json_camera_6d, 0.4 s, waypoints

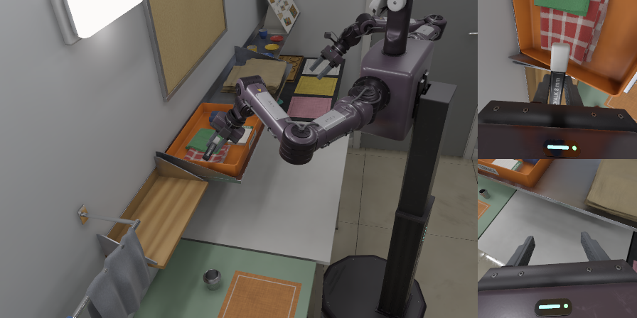R 343 -384 1875, -67 68 31, -22 -58 79, 79. L -91 -47 1502, -56 64 52, 80 58 15, 23. Base. Camera 1324, -8 -80 -59
{"right": {"position": [0.343, -0.384, 1.875], "rotation": [-0.713, -0.456, -0.532, -0.219, -0.576, 0.787], "gripper": 0.079}, "left": {"position": [-0.091, -0.047, 1.502], "rotation": [0.206, -0.507, 0.837, 0.800, 0.580, 0.154], "gripper": 0.023}, "base": [0.000, 0.000, 0.000]}

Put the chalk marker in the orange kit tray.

{"right": {"position": [0.343, -0.384, 1.876], "rotation": [-0.713, -0.457, -0.532, -0.219, -0.576, 0.788], "gripper": 0.079}, "left": {"position": [-0.059, -0.077, 1.564], "rotation": [0.246, -0.485, 0.839, 0.930, 0.363, -0.062], "gripper": 0.022}, "base": [0.000, 0.000, 0.000]}
